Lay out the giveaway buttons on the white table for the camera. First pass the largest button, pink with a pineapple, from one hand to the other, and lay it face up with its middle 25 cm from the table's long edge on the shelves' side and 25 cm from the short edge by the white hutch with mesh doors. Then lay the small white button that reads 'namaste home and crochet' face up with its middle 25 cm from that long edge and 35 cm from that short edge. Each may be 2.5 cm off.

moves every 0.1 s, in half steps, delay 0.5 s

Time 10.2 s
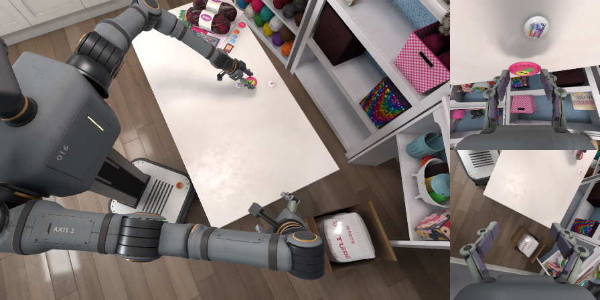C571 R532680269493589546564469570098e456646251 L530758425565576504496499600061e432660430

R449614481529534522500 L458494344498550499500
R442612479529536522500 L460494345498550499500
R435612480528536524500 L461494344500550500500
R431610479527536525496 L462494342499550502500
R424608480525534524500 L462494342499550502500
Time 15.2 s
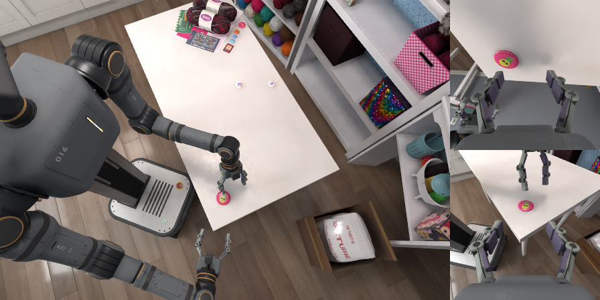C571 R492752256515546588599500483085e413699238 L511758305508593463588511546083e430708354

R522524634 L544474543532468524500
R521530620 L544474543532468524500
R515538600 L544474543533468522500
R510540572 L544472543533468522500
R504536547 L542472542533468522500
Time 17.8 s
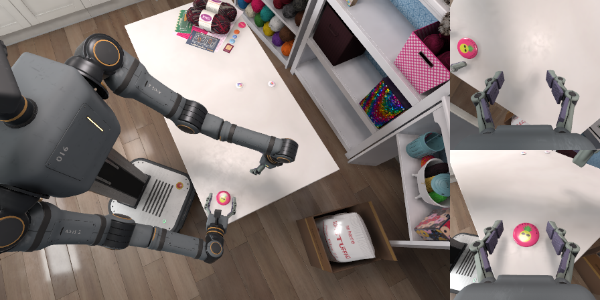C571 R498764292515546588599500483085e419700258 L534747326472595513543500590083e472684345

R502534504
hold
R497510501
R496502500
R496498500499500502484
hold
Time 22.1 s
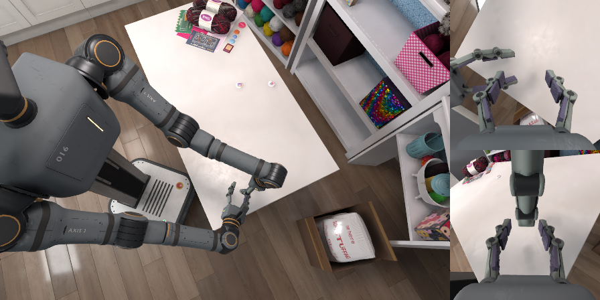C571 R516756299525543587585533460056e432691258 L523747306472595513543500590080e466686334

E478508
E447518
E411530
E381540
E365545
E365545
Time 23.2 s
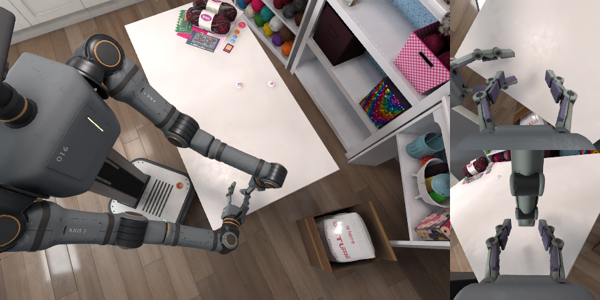C571 R516756299525543587585533460056e432691258 L523747306472595513543500590080e466686334

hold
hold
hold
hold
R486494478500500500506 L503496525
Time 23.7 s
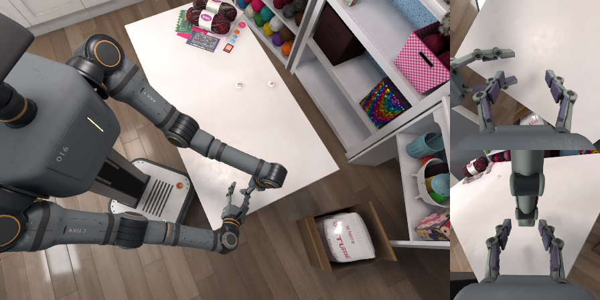C571 R516756299525543587585533460056e432691258 L523747306472595513543500590080e466686334

R472490453500500500512 L504498554
R455492423496502499500 L496504589496502495500
R442494404491504499512 L478516610490506491500
R428500390482508496500 L452530621486510484500
R419506382473512495503 L432542623482512479500
R413514378466514495500 L418548619479514478500
R411518377462516495504 L410548615479514478500
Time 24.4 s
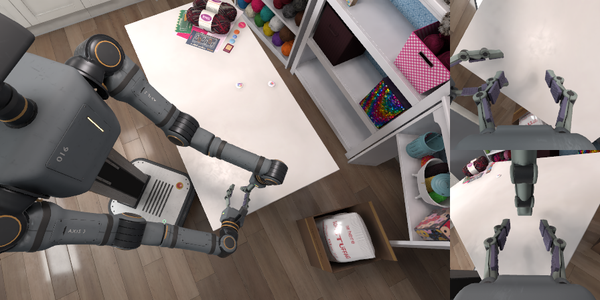C571 R514755293525543587585533459068e427695257 L524748312473595513543501590080e465689337

R411518377462516495500 L407544612479514478500
R413518378462516495503 L401536608479514478500
R417518383464516494500 L393526604
R422516390466514493500 L385518599494508496500
R434514407471512496500 L379510595506502511500
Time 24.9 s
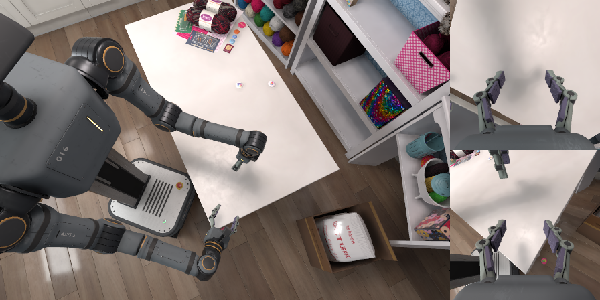C571 R500757270533557576582522448079e406705253 L513755335486599502550505587080e444705360

R450510427477510496500 L374506592516498522500
R469506454 L371498591524492530500
R483504476491504499503 L369492590527492533500
L368486588529490532500
R497500499498500501500 L365484585529492532500
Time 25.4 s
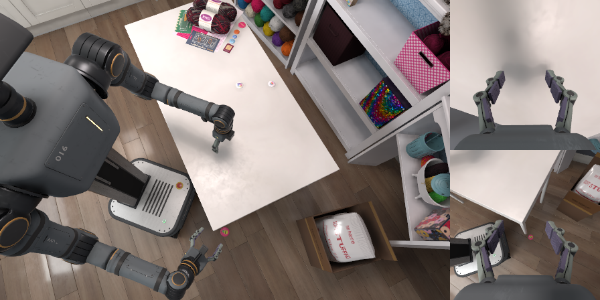C571 R484760248542571556577505436082e385708245 L492761356495600495556507583080e422702392

L364482583529490532500
L364482583529492532500
L364486583529490532500
L364490583529492532500
L364496583529494532500
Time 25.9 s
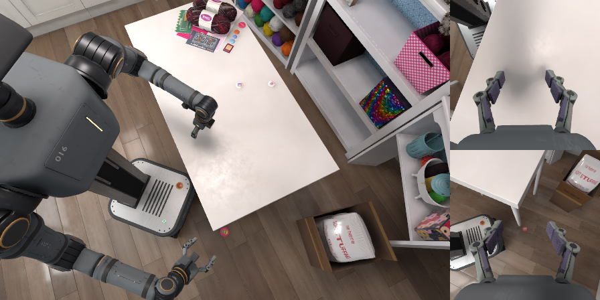C571 R480761242544574550575500434085e380707242 L467760372476597510551504586080e413691409

R497498499 L365500585528498530500
L364508583527502528500
R497498499 L366514582527504527500
L366520582528506524500
L365524580527508522500
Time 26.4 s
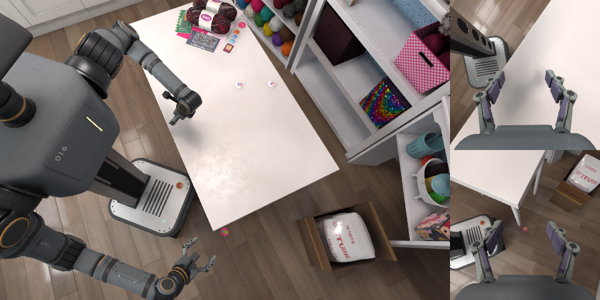C571 R481761242544574550575500434085e380707242 L441758388456586525546497589080e408677422

L367526580527510522500
L367528578525510523500
L367528578526510525500
L367528578525510523500
L367528578527510522500
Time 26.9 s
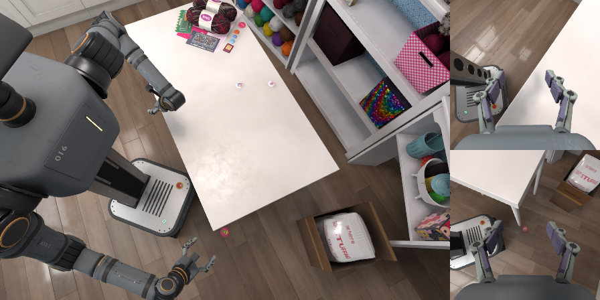C571 R480761242544574550575500434085e380707242 L416761403444572540549491586080e396672421

L367528578527510522500
L371526574525510523500
L378524569523510522500
L397520556519508517500
L418516544516506514500
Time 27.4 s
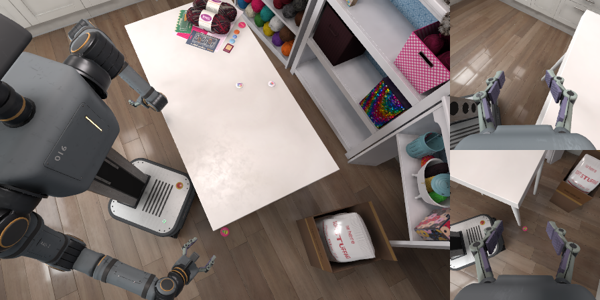C571 R480761242544574550575500434085e380707242 L390766419437555554557485581080e380673412

L448510527
L475506513506502504500
hold
hold
hold
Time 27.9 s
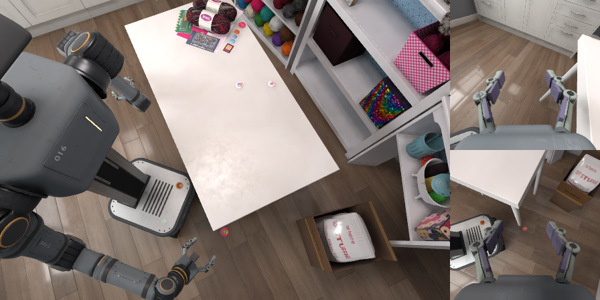C571 R480761242544574550575500434085e380707242 L368771432434538565563482575080e373676403

hold
hold
hold
R500500500 L500502500
hold
hold
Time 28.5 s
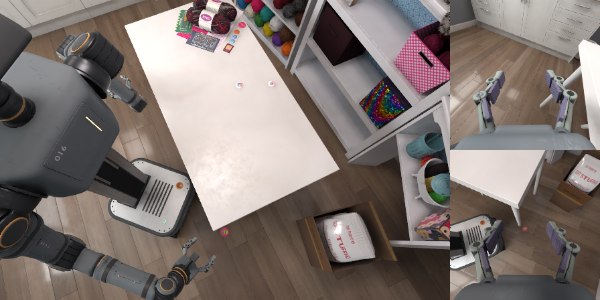C571 R480761242544574550575500434085e380707242 L365772433434535566564481574080e373677402

hold
R500500500
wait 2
R500500500 L500500500
R500504500 L500506500
R500512500e500514500 L500512500e500514500
R500522500e500524500 L500522500e500522500
R499530498e497536499 L500530500e499532503
R499538498e497542499 L500538500e499540503
R497546499e497550499 L500546500e500548500
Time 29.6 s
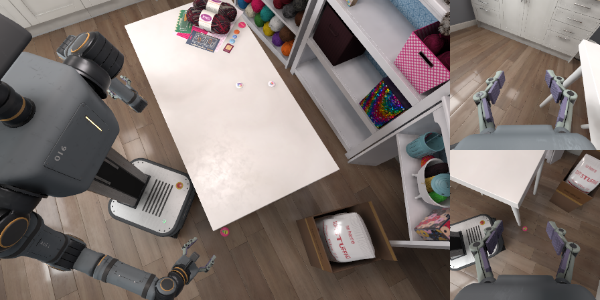C571 R481762242544574550575500434085e381707242 L365772433434535566564481574080e373677401

R498556501e500554500 L500556500e499556498
R500564500e501558502 L500564500e502564495
R500568500e503560503 L500568500e504568494
R500566500e503560501 L500566500e502566495
R500564500e501560502 L500564500e501564497
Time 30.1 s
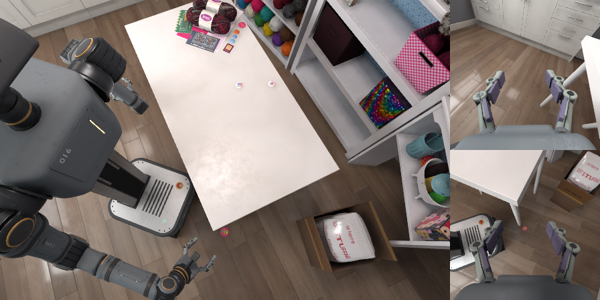C571 R481768242544574550575500434085e381713242 L365779433434535566564481574080e373684402

R500560500e500560500 L500560500e499560498
R500558500e500560500 L500558500e500558500
R500556500e500558500 L500558500e500558500
R500558500e500558500 L500558500e499558498
R500556500e500558500 L500556500e500556500
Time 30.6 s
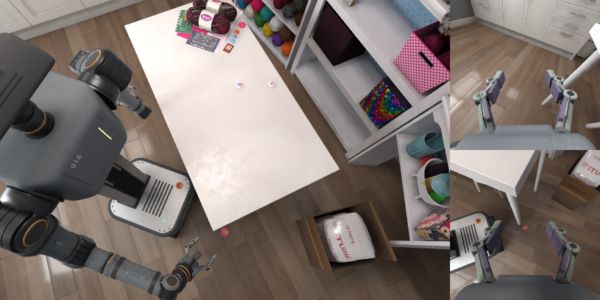C571 R480781242544574550575500434085e381725242 L365791433434534566564481574080e374696401

R500558500e500558500 L497558499e499558498
R500556500e498558501 L497556499e498556501
R500554500e498558501 L498556501e498556501
R500556500e498558501 L500558500e500558500
R497556499e498558501 L500556500e500558500
